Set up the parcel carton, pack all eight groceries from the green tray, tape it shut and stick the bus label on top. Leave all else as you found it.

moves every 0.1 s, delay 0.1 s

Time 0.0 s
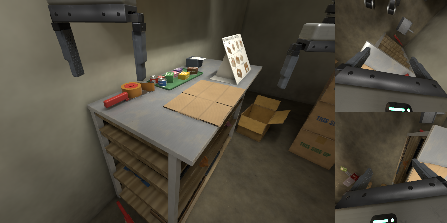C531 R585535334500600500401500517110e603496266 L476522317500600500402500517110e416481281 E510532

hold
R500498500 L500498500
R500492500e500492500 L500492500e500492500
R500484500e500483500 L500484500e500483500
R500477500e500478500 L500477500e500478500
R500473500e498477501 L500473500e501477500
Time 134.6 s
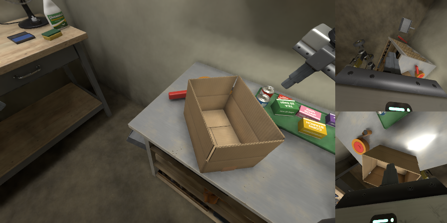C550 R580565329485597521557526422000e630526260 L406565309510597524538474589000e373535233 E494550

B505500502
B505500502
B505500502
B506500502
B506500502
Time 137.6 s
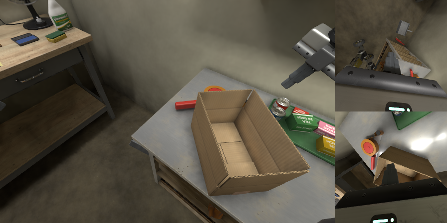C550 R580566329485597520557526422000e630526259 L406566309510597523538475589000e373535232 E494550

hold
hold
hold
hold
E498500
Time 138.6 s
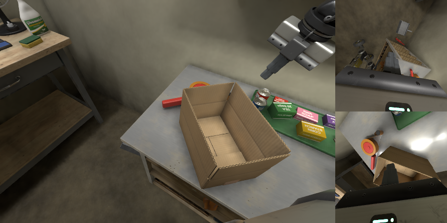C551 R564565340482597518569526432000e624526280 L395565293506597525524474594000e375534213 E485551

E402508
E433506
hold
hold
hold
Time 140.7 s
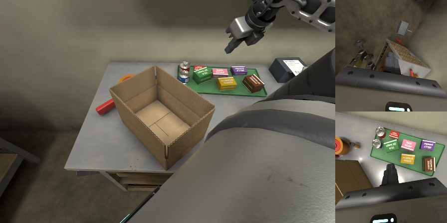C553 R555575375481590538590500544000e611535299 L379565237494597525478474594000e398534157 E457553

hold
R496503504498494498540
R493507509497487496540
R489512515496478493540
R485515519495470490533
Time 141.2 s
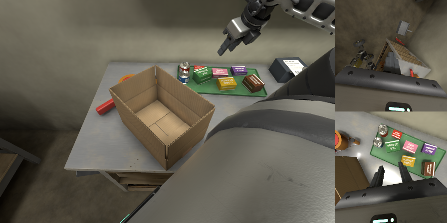C553 R553577378481592533583498556052e610534303 L379565237494597525478474594000e398534157 E457553

R483516521495466489500
R483516522496466489500
R483516522498465488500
R483515521498465488500
R483515522499465488500
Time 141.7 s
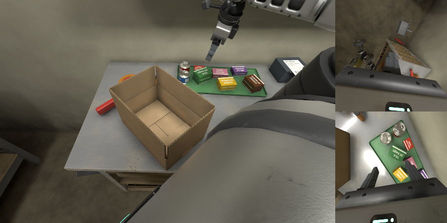C553 R544586389486598514531491594073e597529323 L379565237494597525478474594000e398534157 E457553

R483516523500465488500
R483517523500465488500
R483518523500465488500e461498525 Le500500499
R482520525501466487500
R482520527503466487500
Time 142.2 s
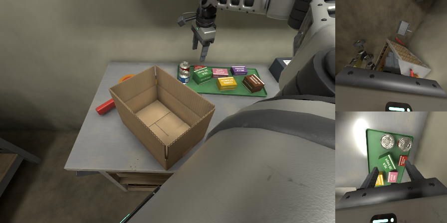C553 R534595402502600509465493593073e577528338 L379565237494597525478474594000e398534156 E457553

R481524527503467488500
R482524527504469489500
R485519522504475491500
R490513515504483494500
R496507508
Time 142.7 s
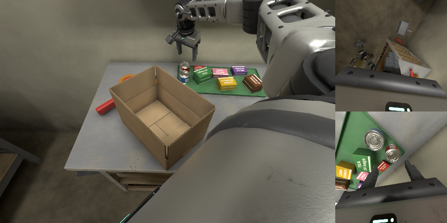C553 R525606415515597519421500561073e555532346 L379565237494597525478474594000e398534156 E457553

R499502503501498500500
hold
R500500500500500500500
hold
R500502500
R500508499
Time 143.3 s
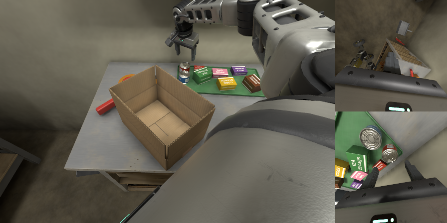C553 R524608416515597521418500557073e553533346 L379565237494597525478474594000e398534157 E457553

R500516499
R500521500
R499524500
R499525500
R500525500
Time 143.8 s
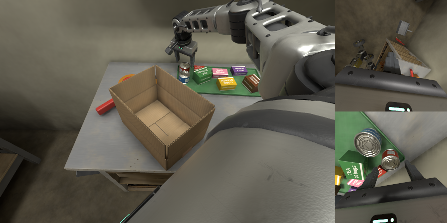C553 R524618416515597521418500557073e550538346 L379565237494597525478474594000e398534157 E457553

R500520500
R500513500
R500506500
hold
hold
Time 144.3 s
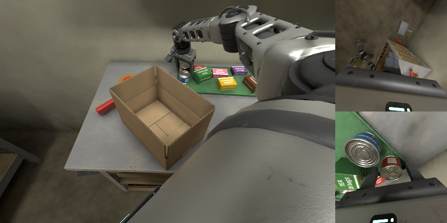C553 R524626416515597521418500557073e546543346 L379565237494597525478474594000e398534157 E457553

R500500500500500500460
R500500500500500500460
R500500500500500500460
R500500500500500500490
R500500500500500500490
R500500500500500500490
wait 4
R500492500
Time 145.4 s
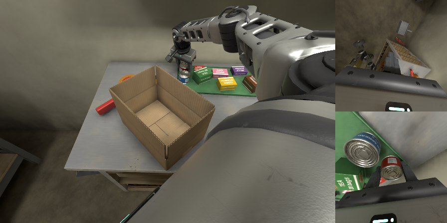C553 R524626416515597521418500557054e546543346 L379565237494597525478474594000e398534157 E457553

R500481499
R499464498500499500500
R497451495500497500500
R492442486500492500500e529466498 Le500500499
R487439476500488500500
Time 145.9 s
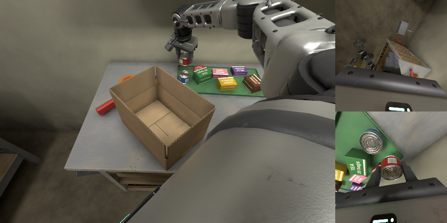C553 R523608414514597522416500554054e553535346 L379565237494597525478474594000e398534156 E457553

R483443469499484500500
R481450467499482500500
R480457466499482499500
R480463465499482499500
R480469466499481500500
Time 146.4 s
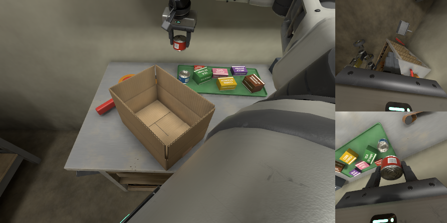C553 R513580397507596525403500526054e568523342 L379565237494597525478474594000e398534157 E457553

R481474466499481500500
R480481466500481500500
R480487466500481500500
R480492466499481500500
R480496466499482500500
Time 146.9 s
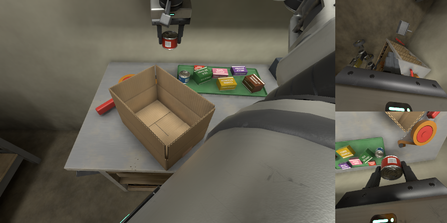C553 R503569379498596526400500490054e572520341 L379565237494597525478474594000e398534157 E457553

R480499466500482500500e499495500
R480500466500482500500
R480500466499481500500
R481500466499481500500
R481500466500482500500
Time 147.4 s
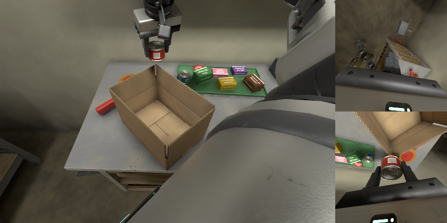C553 R492568360489597523410500456054e571518341 L379564237494597525478474594000e398534157 E457553

R481501466500482500500
R482505469499483500500
R485512474499486500500
R491528484500491500500
R496542493500496500500e495510503
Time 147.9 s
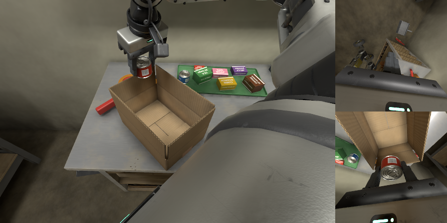C553 R483572344483597519427501432054e565518343 L379564237494597525478474594000e398534157 E457553

R499551498e497514503
R500553500500500501500e496516503
R500553500e493517503 Le500501500
R499552501
R498547503
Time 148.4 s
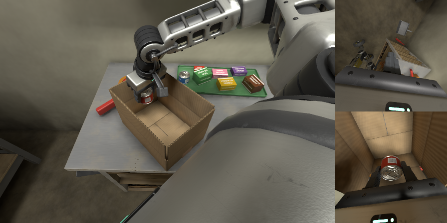C553 R482601343482597518428500430054e561526345 L379565237494597525478474594000e398533156 E457553

R497541504
R496536505
R496531505
R497522503
R499513501
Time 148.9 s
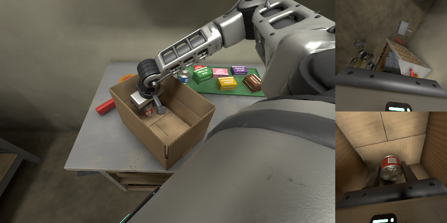C553 R481621345482597518428500430054e554535346 L379564237494597525478474594000e398534157 E457553

R500507500
R500504500
hold
hold
R500500500500500500515
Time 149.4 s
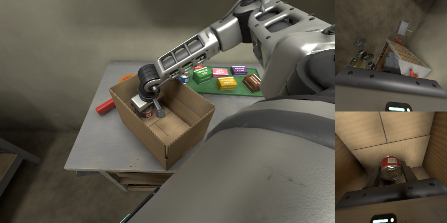C553 R480624345482597519428500430054e553537346 L379564237494597525478474594000e398534157 E457553

hold
hold
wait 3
R501490500
R501478499
R502462498e511480500
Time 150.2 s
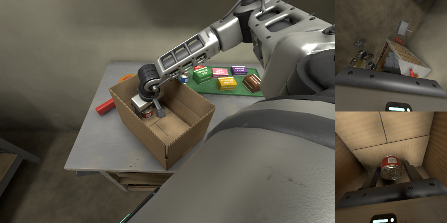C553 R481623345482597519428500430069e554536346 L379564237494597525478474594000e398534157 E457553

R502449498
R502442498
R502441497500500499524
R503441497
R504442498500502500500
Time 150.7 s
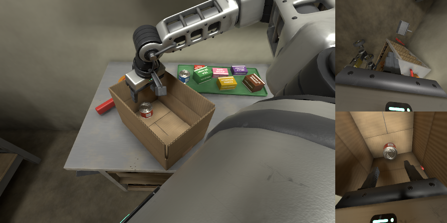C553 R482595344482596519428500430083e561525345 L379564237494597525478474594000e398534157 E457553

R509449501499508500500
R515459505499516499500e511484495
R521476509500524499500
R524491511500529500500
R526498512500531500500
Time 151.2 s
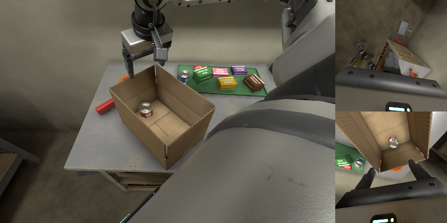C553 R488571345487597522415500448093e567517342 L379564237494597525478474594000e398534157 E457553

R526500513500531500500
R525500513500531500500
R525500513500531500500
R525500513500531499500
R526501513500531499500
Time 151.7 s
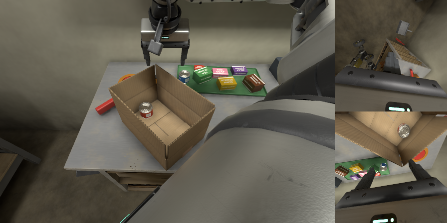C553 R502571352501597526400500505093e574519340 L379564237494597525478474594000e398534157 E457553

R526501513500531500500
R526502512500531500500
R525503512500531500500e509500495
R525504513500531500500
R525505513501531500500
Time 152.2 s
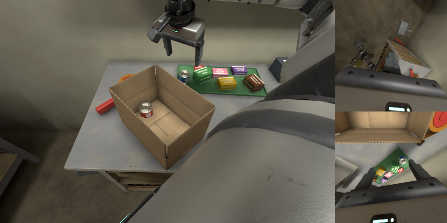C553 R516572359515597520420500560093e579521337 L379564237494597525478474594000e398534157 E457553

R526507512500530499500
R526507513500530499500
R525508513500531500500
R526510512500531500500
R526512512500531500500
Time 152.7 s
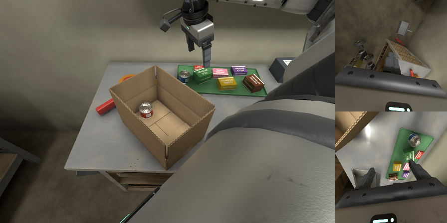C553 R530576367524597508467500594093e584524335 L379565237494597525478474594000e398534157 E457553

R525512513501531500500
R525513513501530500500
R525515513500530500500
R526516512500531500500
R526517512500531500500
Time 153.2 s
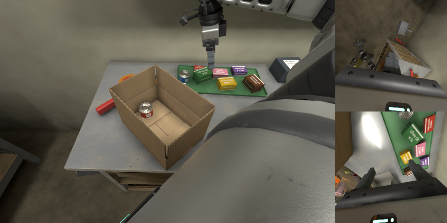C553 R544583374525597493525500597093e587526332 L379565237494597525478474594000e398534157 E457553

R525518513500530500500
R525520513500530500500
R525521513500531499500
R526522512501531499500
R525523512501530500500
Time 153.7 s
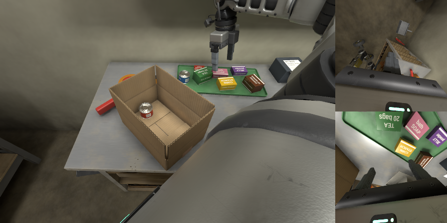C553 R558594381517596480575501566093e587528332 L379565237494597525478474594000e398534157 E457553

R525524513500530500500
R524524512500529500500
R519519509501522500500e493501505 Le499500500
R513512506501514500500
R506505504501507500500
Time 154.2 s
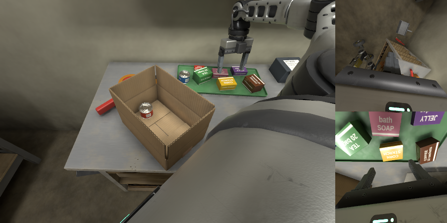C553 R571606387504596474598500518093e584530334 L379564237494597525478474594000e398534156 E457553

hold
hold
hold
R499508500
R499517500
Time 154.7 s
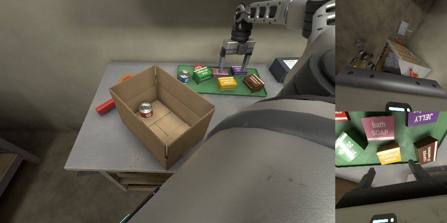C553 R573608388503597475599500512093e583530335 L379564237494597525478474594000e398534157 E457553

R499521500
R499520500
R500520500
R500520500
R500520500
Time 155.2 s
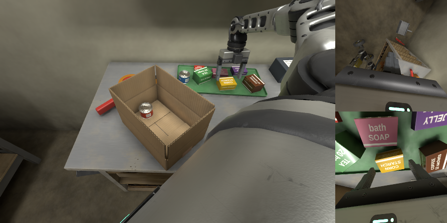C553 R572619388503597474599500512093e579533337 L379564237494597525478474594000e398534157 E457553

R500519500
R500514500
R500509500
R500504500
hold
